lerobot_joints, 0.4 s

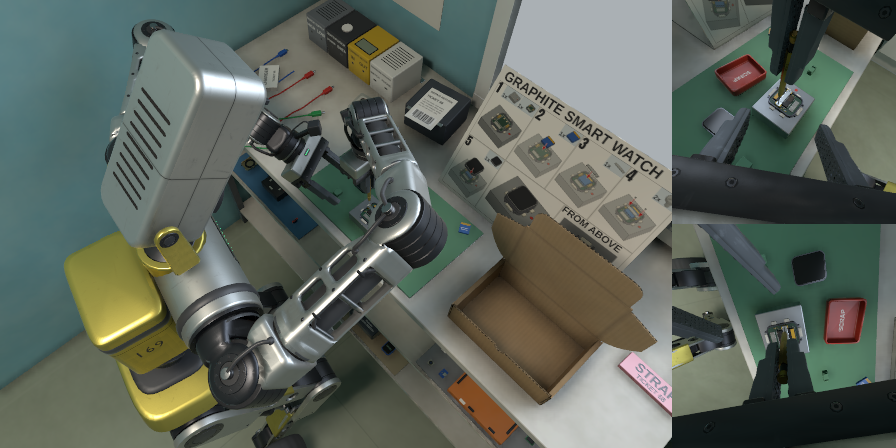R joints 116 0 -115 82 -59 71 151, 429 52 125, 0 0 -100, 99 17 0, 8. L joints 94 67 -111 138 -132 31 -142, 385 96 104, 47 -63 -62, -80 -59 0, 70. Torso joints 302. Base. Camera 90 -458 1017, 22 45 -86, 85 -52 -5
{"right_j1.pos": 115.6, "right_j2.pos": 0.0, "right_j3.pos": -115.4, "right_j4.pos": 81.8, "right_j5.pos": -59.3, "right_j6.pos": 71.1, "right_j7.pos": 151.1, "right_grip.pos": 8, "left_j1.pos": 94.3, "left_j2.pos": 66.8, "left_j3.pos": -110.9, "left_j4.pos": 138.3, "left_j5.pos": -132.1, "left_j6.pos": 30.8, "left_j7.pos": -141.6, "left_grip.pos": 63, "t1.pos": 302.4, "forward.pos": 0.0, "left.pos": 0.0, "turn_left.pos": 0.0}

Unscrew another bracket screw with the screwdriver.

{"right_j1.pos": 110.9, "right_j2.pos": 2.3, "right_j3.pos": -109.4, "right_j4.pos": 82.8, "right_j5.pos": -66.1, "right_j6.pos": 75.5, "right_j7.pos": 103.6, "right_grip.pos": 0, "left_j1.pos": 94.3, "left_j2.pos": 66.8, "left_j3.pos": -110.9, "left_j4.pos": 138.3, "left_j5.pos": -132.0, "left_j6.pos": 30.8, "left_j7.pos": -141.6, "left_grip.pos": 63, "t1.pos": 302.3, "forward.pos": -0.2, "left.pos": 0.0, "turn_left.pos": 0.0}
